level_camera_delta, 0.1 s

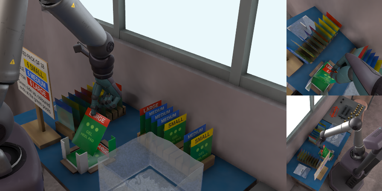R -147 569 938, -37 86 -34, 54 50 68, 0, tips 16 40 124, 17 54 126, 7 44 65, -10 43 57, -22 42 52. Base. Camera 707, 0 48 88, 100 -1 0

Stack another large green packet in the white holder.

R503518483501500500500t502509497i501491497m500500500r500500500l500500500 B500500500
